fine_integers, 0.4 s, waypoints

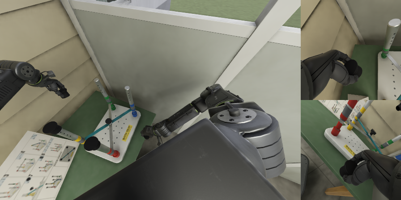R 293 -110 113, 0 0 -100, 67 74 0, 28, tips 14 19 104, 19 60 105, 5 60 105, -8 36 47, -19 35 43. L 650 215 397, -29 -4 -96, -96 6 29, 29, tips 12 -19 104, 20 -61 105, 5 -61 105, -9 -36 47, -18 -35 42. Base. Camera 117 -36 831, 49 -28 -82, -49 -87 0
29278,-11035,11331,-11253,-29323,-12,2787,1389,1916,10403,1938,5972,10535,523,5953,10474,-823,3607,4690,-1863,3550,4287,65004,21547,39661,19853,-21005,-2534,2859,1233,-1942,10406,1970,-6059,10509,537,-6064,10507,-890,-3564,4676,-1843,-3536,4243,0,0,0

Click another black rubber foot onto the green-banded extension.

29244,-10990,11362,-11256,-29329,-8,1284,1389,3816,9903,1919,4987,10296,467,4986,10162,-832,3580,4668,-1840,3554,4292,65278,18736,41153,19507,-21921,-2074,1365,1383,-3635,9992,1946,-5095,10285,487,-5189,10183,-910,-3584,4654,-1784,-3460,4306,2,-6,1
